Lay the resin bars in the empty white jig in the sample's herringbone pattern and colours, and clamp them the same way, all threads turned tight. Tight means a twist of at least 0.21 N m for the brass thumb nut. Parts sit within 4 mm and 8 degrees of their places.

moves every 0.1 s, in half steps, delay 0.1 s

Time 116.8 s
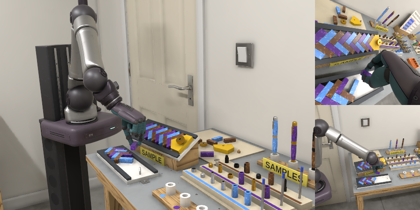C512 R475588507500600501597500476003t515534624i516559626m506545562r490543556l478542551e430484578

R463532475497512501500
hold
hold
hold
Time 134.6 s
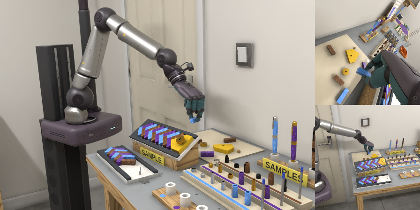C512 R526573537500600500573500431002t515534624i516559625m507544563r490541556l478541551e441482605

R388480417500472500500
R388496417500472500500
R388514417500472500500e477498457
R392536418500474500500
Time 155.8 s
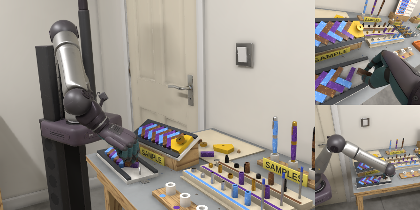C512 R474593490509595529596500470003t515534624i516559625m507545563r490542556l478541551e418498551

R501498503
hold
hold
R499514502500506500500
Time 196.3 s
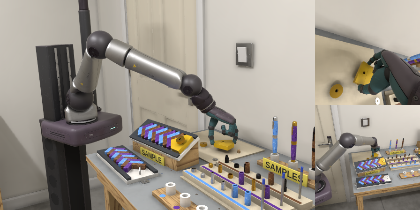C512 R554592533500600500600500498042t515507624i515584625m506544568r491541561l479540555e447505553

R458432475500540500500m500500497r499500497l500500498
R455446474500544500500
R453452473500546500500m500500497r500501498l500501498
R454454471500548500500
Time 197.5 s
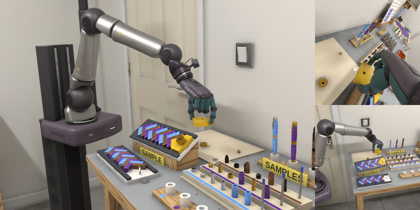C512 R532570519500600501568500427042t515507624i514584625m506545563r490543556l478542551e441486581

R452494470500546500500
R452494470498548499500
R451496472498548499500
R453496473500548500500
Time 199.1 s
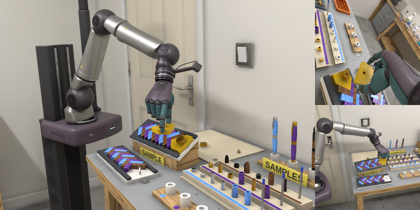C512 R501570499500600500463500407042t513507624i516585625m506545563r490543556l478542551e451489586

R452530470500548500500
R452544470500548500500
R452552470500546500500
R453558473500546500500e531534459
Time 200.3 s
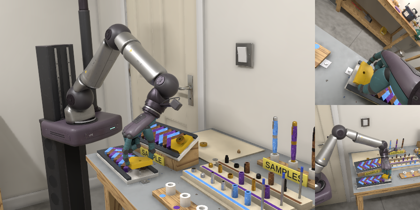C512 R482591487500600500411500454042t515507624i516584625m506545563r490543556l478542551e463503571

hold
R498502499500500500500
R496506500500502500500
R496510500
R496510500
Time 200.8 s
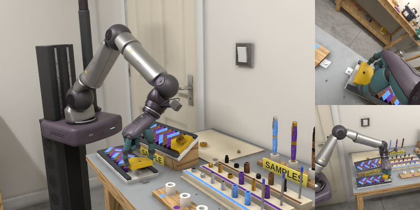C512 R482592487500600500411500454042t515507624i516584625m506545563r490543556l478542551e464503571

R498510499
R498508499
R498508499
R498506499
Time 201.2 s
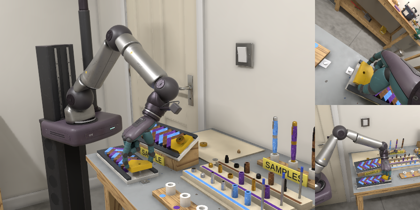C512 R482594487500600500411500454042t515507624i516584625m506545563r490543556l478542551e464504571

R498510499
R500512500
R499516502
R498514504
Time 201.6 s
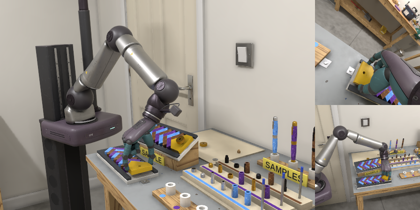C512 R482596486500600500411500454042t515507624i515584625m506545563r490543556l478542551e465505570

R497510503
hold
R497500501
Rt503522498
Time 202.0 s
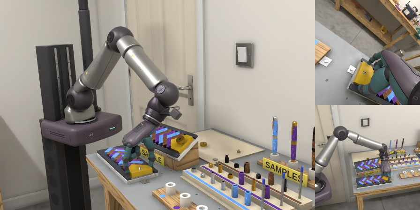C512 R482598487500600500411500454042t515507624i516584625m506545563r490543556l478542551e465505570

hold
hold
Rt502521498i501482498
Rt501513500i500491501m500500502r500500501
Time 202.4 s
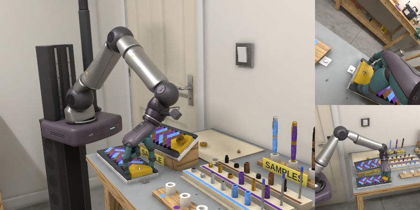C512 R482598487500600500411500454042t516507625i516584625m506545563r490543556l478542551e465505570

Rt500499502i499504502m500499505r500499502l501499501
Rt500487500i500517499m500500506r500498506l500500503
Rt499483498m500500506r501497506l501497505
Rt499484497i501512497m500500506r500499507l500498504
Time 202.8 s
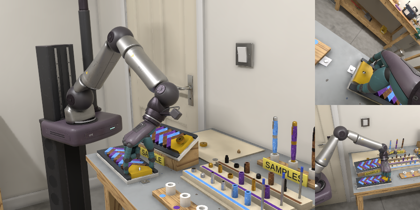C512 R482598487500600500411500454055t517500626i515596626m506544568r490541560l478542553e465505570

Rt499491498i501506498m500499505
Ri500504499r500501503l500500502
Ri500502500
Rr500500501l500500502
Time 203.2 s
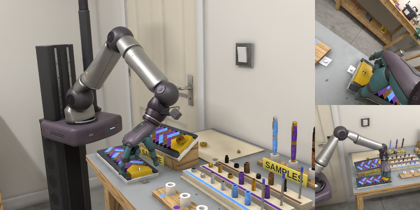C512 R482598487500600500411500454072t515488623i515606623m506543574r490540566l478540557e465505570

hold
hold
R497472501t500514502i500491502l501500501
R503444503t500516501i500489502
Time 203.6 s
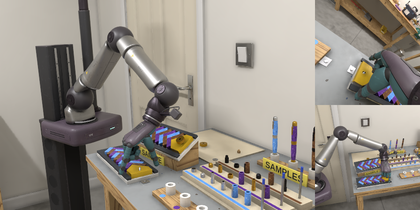C512 R482597487500600500411500454067t515491624i515603625m506543574r490540566l478540559e465505570

R526422511500494500500t500514498i500487500
R550420521500488500500t500509493i500489494
R576420531500482500500t500511486i499489488
R588422538500478500500t500510485i500489483
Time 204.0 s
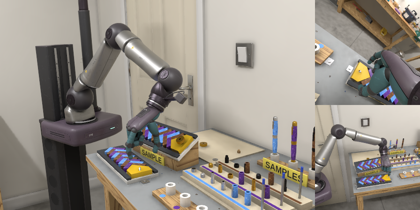C512 R489584490500600500414500449038t516510617i515584619m506543574r490540566l479540559e464501574

R596424540500476500500t501511489i501490488
R600432541500476500500t501511495i502490495
R607450544500474500500t500502500i500499499
R615470547501474498500t500504499i501496499m500500498r500500498l500500499
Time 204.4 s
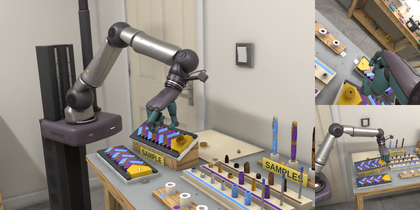C512 R506572497499600500422499438021t516522607i517573608m506543574r490540566l479540559e466501579

R618486549501472498500t500501500i500496500m500501500r500500499l500499500
R618496549501472498500m500500501
R618508549500472500500i500499500m500500501r500500501l500500501
R614520549500472500500t501504498i501496498m500500499r500500499l500500499
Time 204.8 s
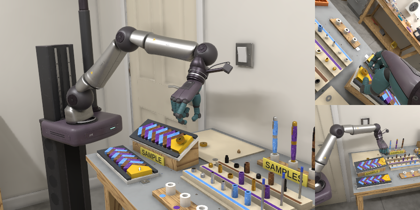C512 R527571505500600500433500426018t516523607i517569608m506543574r490540566l479539559e473507581

R599548543500476500500t501502500i500499500m500501500r500500501l500500501
R577576533501480498500t500502499i500497499m500500499r500500499l501500500
R548600521t500499501i500502501m500500501r500500501e533546495
R524610510t500499500e525538493
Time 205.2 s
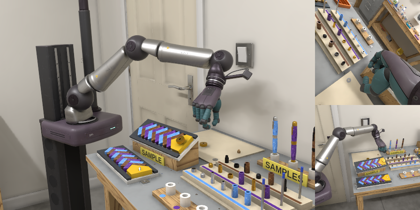C512 R542582511500600500443500418014t517526606i517567607m506544574r490540566l479539559e481516582

R507606503e521536492
R498590499
R497560501
hold
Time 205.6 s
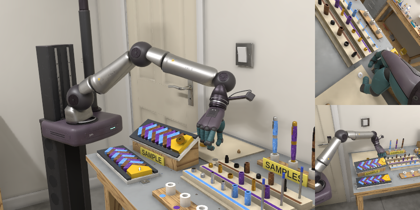C512 R543598512500600500443500418016t517525606i517569608m506544574r490540566l479539559e484521581

hold
hold
R496498498500498500500
hold
hold
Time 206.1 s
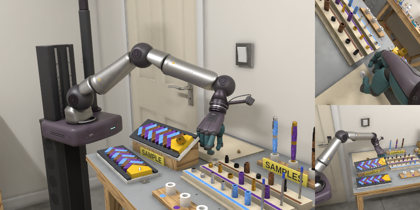C512 R543599512500600500444500417016t517525606i517569608m506544574r490540566l479539559e484521581

hold
R497514501
R496528500
R496536500
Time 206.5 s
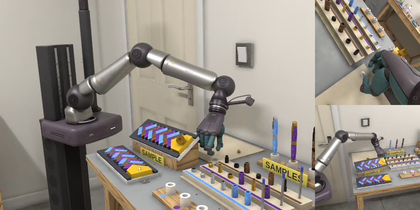C512 R543600512500600500444500417016t517525606i517569608m506544574r490540566l479539559e484521581

R496530500
R498522499
R498514499
hold
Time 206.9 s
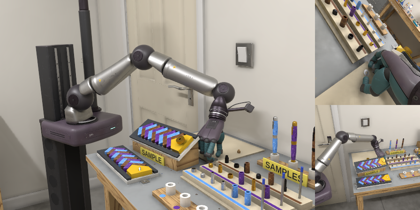C512 R543606512500600500444500417016t517525606i517569607m506544574r490540566l479539559e485523580

R497502501
R497502501t500505500i500496500
hold
Ri500496501
Ri500496501
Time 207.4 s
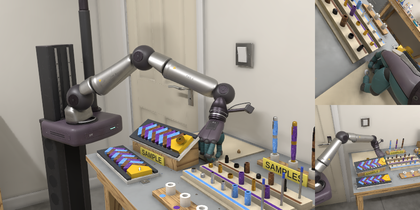C512 R543606512500600500444500417011t517528606i518566607m506544574r490540566l479539559e486523581

Rt500501500i500496501
Rt500502500i500496500
Rt500503500i500495500
Rt500503500
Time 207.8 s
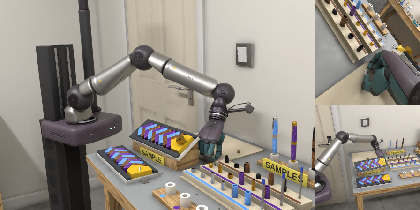C512 R543606512500600500444500417006t517531606i518561607m506544574r490540566l479539559e486523581

Rt500503500i500496501
Rt500500499i500499499m500500499r500500499
Rt501502498i501497498m500500497r500500497l500500498
R497502501500500500500
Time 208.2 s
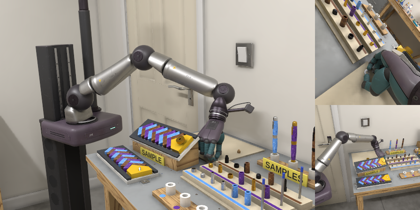C512 R543606512500600500444500417005t517532606i518560607m506544574r490540566l479539559e486523580

Rt501504499i501496499m500500497r500500497l500500497
Rm500500497r500500497
Rm500500497r500500497l501501498
Rm500500497r500500497l501501498
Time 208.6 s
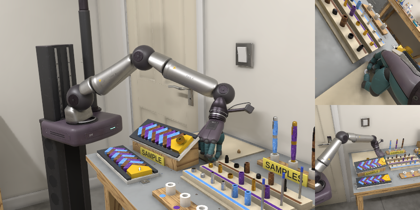C512 R543606512500600500444500417005t517532606i519560608m506544570r490540562l479539556e486523581

hold
Rm500500497r500501498l500501498
hold
R497498501
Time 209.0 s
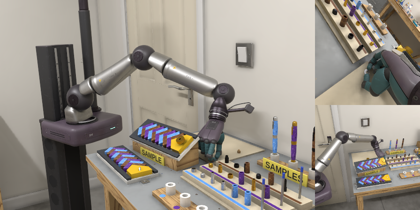C512 R543606512500600500444500417005t517532607i519560608m506544566r490540559l479541553e486523581

R497490501m500501499r499501499
R497482501
R497476501
R498456499
R498426499
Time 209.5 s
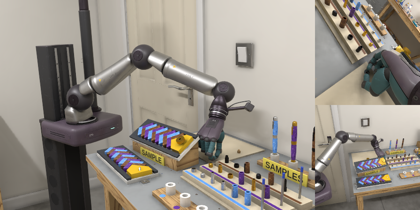C512 R543603512500600500444500417005t517532607i519560608m506545565r490541558l479541553e485522581

R494396498
R490378498500498500500
R474378491500494500500
R454384480500486500500
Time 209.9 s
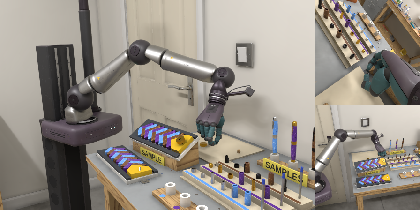C512 R542586512500600500445500417005t517532607i519560608m506545565r490541558l479541553e480515582

R425406467500476500500
R397440455500466500500
R378470449500458500500e394406504
R368488447500456500500
